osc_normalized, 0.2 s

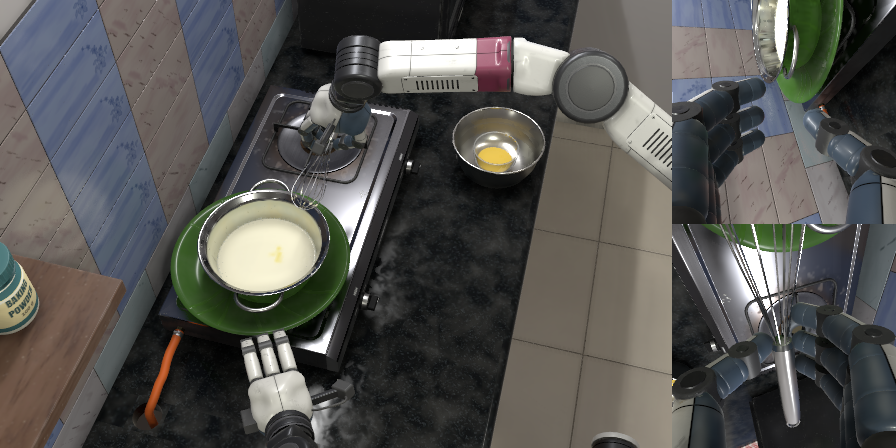R 778 -354 254, 31 -22 -93, 95 -4 32, 13, tips 0 -17 144, 23 14 147, 0 14 147, -23 14 147. L 745 60 237, 50 -78 -37, -21 31 -93, 30, tips 0 25 145, 23 -23 147, 0 -23 146, -23 -22 146. Camera 438 593 1309, 21 -58 -79, -96 -29 -4

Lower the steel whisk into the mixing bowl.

[0.103, 0.267, -0.003, -0.165, -0.091, -0.066, 1.00, 0.000, 0.000, 0.000, 0.000, 0.000, 0.000, 0.000, 0.000, 0.000, 0.000, 0.000, 0.000, 0.000, 0.001, 0.000, 0.000, 0.000, 0.000, 0.52, 0.000, 0.000, 0.000, 0.000, 0.000, 0.000, 0.000, 0.000, 0.000, 0.000, 0.000, 0.000]
